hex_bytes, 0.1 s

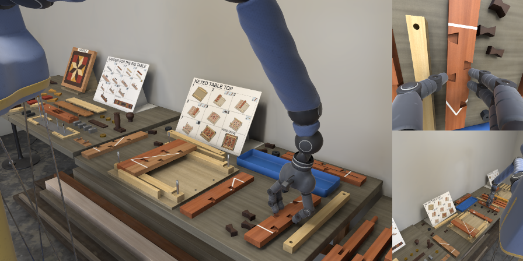R 275 681 993, -12 98 14, -68 -18 71, 43, tips 0 -33 176, 15 33 178, -15 33 178. Base. Camera 724, -1 37 93, 100 2 0

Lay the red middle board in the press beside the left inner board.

81A8FC77D7E8815802D118008117FD8007E77F48007E77F4800800800
